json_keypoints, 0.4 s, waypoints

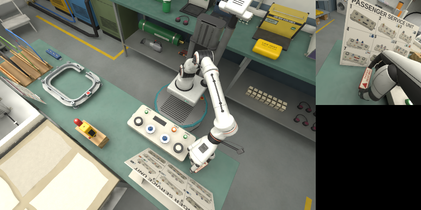R 669 419 52, 10 22 -97, 91 -40 0, 55, tips 21 14 177, 21 119 178, 9 61 96, -14 57 85, -30 57 77. Base. Camera 902 294 926, -41 -28 -87, -58 81 1
{"arm": {"points": [657.0, 392.9, 168.1, 634.1, 434.5, 51.6, 703.0, 404.1, 51.6], "thumb": [21.5, 13.6, 176.7], "index": [21.5, 119.3, 178.1], "middle": [8.9, 61.2, 96.1], "ring": [-13.6, 57.1, 85.5], "little": [-29.7, 56.9, 77.1]}, "base": [0.0, 0.0, 0.000]}

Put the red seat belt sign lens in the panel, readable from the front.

{"arm": {"points": [634.2, 337.0, 228.4, 628.3, 378.3, 111.8, 676.5, 341.5, 112.1], "thumb": [21.7, 29.1, 175.8], "index": [22.5, 104.1, 177.3], "middle": [8.9, 62.4, 90.5], "ring": [-14.5, 58.6, 80.2], "little": [-30.1, 58.5, 73.0]}, "base": [0.0, 0.1, 0.000]}
